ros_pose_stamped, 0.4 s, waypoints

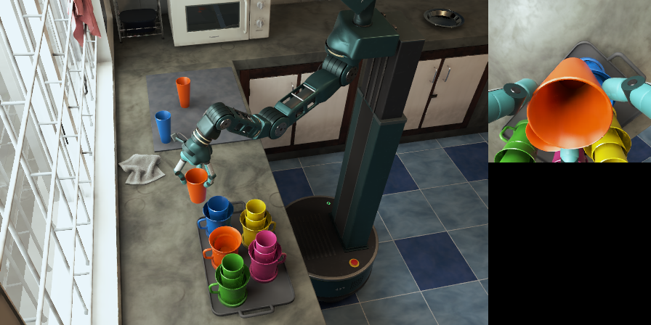R 644 295 269, 6 0 -100, -98 -21 -6, 65, tips 0 -40 152, 36 21 152, -35 20 152. Base. Camera 719 1382 1375, -15 -71 -69, -98 19 1
pose: {position: {x: 0.6438, y: 0.2952, z: 0.2686}, orientation: {x: -0.778, y: 0.628, z: -0.022, w: 0.019}}
gripper: {position: 0.0647}
thumb: {thumb_x: 0.0000, thumb_y: -0.0403, thumb_z: 0.1521}
index: {index_x: 0.0359, index_y: 0.0207, index_z: 0.1520}
middle: {middle_x: -0.0348, middle_y: 0.0201, middle_z: 0.1520}
base: {forward: 0.0000, left: 0.0000, turn_left: 0.000}

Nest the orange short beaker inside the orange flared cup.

pose: {position: {x: 0.5766, y: 0.4425, z: 0.2459}, orientation: {x: -0.852, y: 0.522, z: -0.017, w: 0.026}}
gripper: {position: 0.0498}
thumb: {thumb_x: 0.0000, thumb_y: -0.0307, thumb_z: 0.1499}
index: {index_x: 0.0259, index_y: 0.0132, index_z: 0.1495}
middle: {middle_x: -0.0249, middle_y: 0.0121, middle_z: 0.1493}
base: {forward: 0.0000, left: 0.0000, turn_left: -0.001}
